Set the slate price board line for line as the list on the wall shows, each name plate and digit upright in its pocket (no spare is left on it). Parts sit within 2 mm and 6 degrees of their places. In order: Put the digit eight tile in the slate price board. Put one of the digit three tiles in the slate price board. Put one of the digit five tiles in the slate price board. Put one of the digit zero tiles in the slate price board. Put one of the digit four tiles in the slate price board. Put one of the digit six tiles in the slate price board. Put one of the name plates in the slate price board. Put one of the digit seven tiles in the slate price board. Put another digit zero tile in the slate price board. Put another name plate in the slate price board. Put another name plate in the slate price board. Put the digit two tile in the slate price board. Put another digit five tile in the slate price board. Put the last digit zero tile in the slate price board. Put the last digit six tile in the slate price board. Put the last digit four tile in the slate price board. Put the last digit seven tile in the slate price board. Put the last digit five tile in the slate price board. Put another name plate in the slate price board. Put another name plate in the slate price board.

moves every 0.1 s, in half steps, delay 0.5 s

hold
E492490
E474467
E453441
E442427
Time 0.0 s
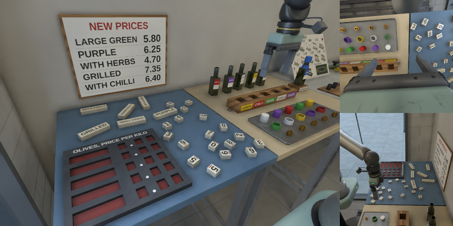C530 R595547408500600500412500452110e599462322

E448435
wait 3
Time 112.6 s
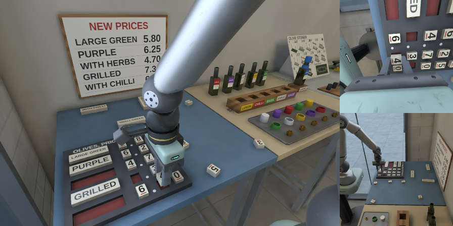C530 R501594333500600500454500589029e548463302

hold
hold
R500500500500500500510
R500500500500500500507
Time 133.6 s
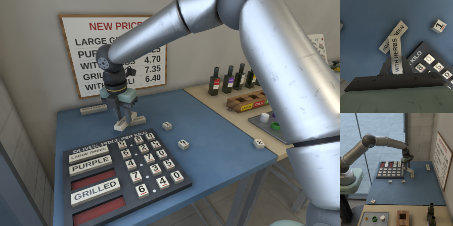C530 R463589383506599513590500456029e537493350

R478500383498544499500
R479502393500540500500
R484502424500530500500
R492506456500518500500
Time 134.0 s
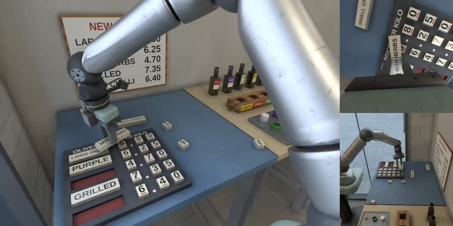C530 R458589357510599510569501428029e530486339

R496512481
R499514494499502502500
R499510502
hold
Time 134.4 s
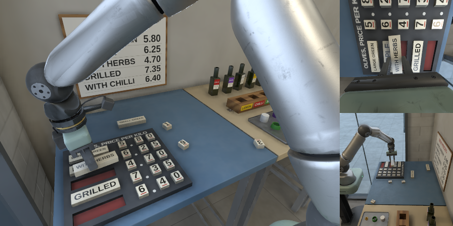C530 R454589337512599507549501413029e523483330

hold
hold
R502508501
R502516501
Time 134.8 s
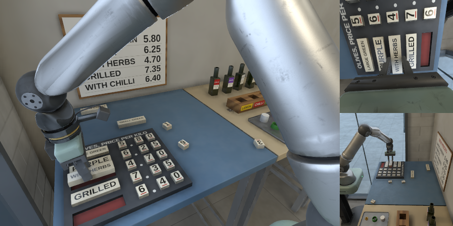C530 R453592335512599506546500411029e522484329

R500520500
R500520500
R500514500
R500510500e496508509
hold
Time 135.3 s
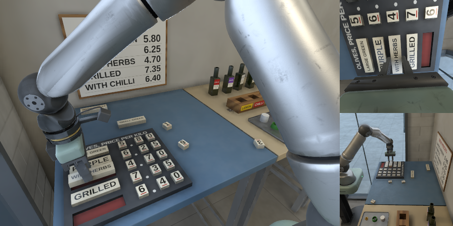C530 R453594335512599507546500411029e521484330

hold
hold
R500500500500500500500
hold
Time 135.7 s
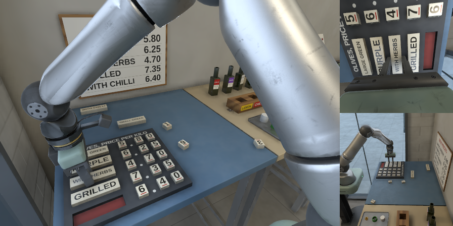C530 R454597335512599507546500411029e520486331

hold
hold
R500500500500500500510
R500500500500500500507
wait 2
R500496500
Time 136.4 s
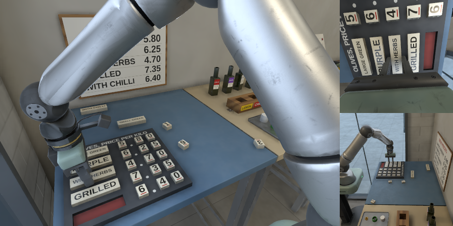C530 R453597335513599507546500411029e520486331

R500486500499500502500
R499476509498502503500
R492468529497506505500
R481468552496512509464
R471480582494520515500
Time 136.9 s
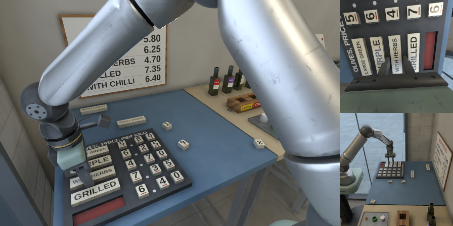C530 R453597335513599507546500411036e520486331

R464494602492526519500
R461500609493528522500
R460500608494528523500
R462500609496528524500
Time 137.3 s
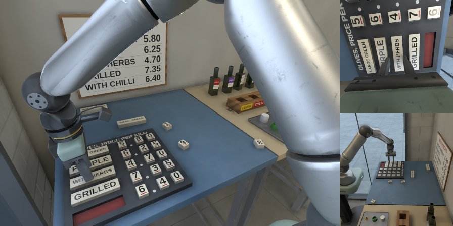C530 R451590341508600504542500409031e523485333

R461502609497526522500e507544546
R463500608499526523500e503548546
R461500607499528523500e500548539
R461500607501528523500e493550534
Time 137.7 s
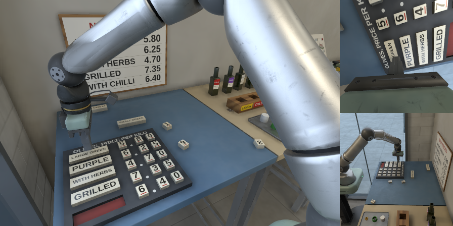C530 R443589364493600498522500402000e525492343

R461500609503528524500
R461502609503528524500
R461500607504528522500
R459500605506528523500
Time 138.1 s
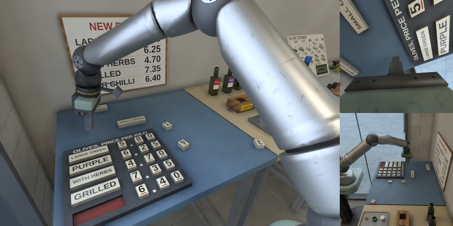C530 R435589388476597499501500400000e526502352

R463502601507526522500
R468506585506520516500
R475510558504514512500
R486512527504508508500
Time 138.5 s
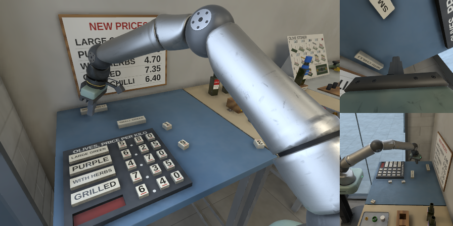C530 R426589413461592508480500402000e522515359

R494512508
hold
hold
hold
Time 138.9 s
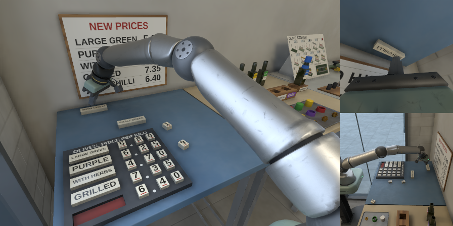C530 R420590430452586517466500406000e516529361

R500500500
R500504500
R500514500
R501522498
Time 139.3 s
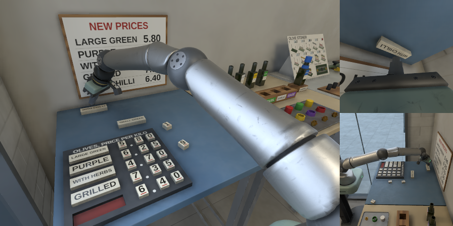C530 R419592432451585519464500407000e515530361

R501520498
R502514497
R507506490
R516504477
R524504461
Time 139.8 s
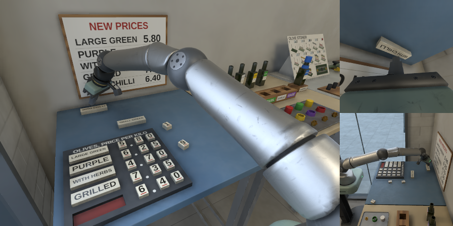C530 R419594432450585519464500407000e515531361

R532504449
R536504444
R536504444
R533504445
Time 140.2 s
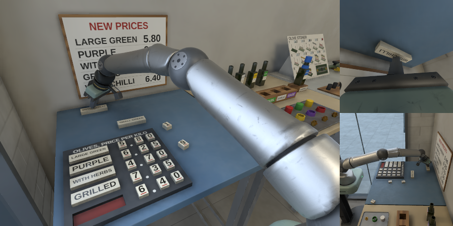C530 R421596430450584520464500407000e518527362

R531504451
R523504463
R514504476
hold
